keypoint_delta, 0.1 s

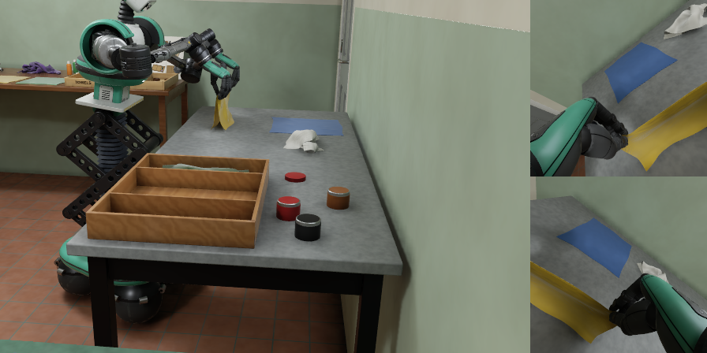R -157 354 2024, 1 100 5, 100 0 -7, 0, tips 16 40 125, 22 52 126, 4 50 124, -13 47 122, -28 49 109. L -140 354 2262, 0 100 -5, -100 0 8, 0, tips 16 -39 125, 22 -51 126, 5 -49 125, -12 -47 121, -28 -49 109. Base. Camera 1325, 1 32 95, 100 -3 0

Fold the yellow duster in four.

R495475501499501499499501499t503533483i497481491m501493496r500501500l500501500 L495475500499501501499501501t504466483i497520491m500507496r500500500l500499500 B500500500
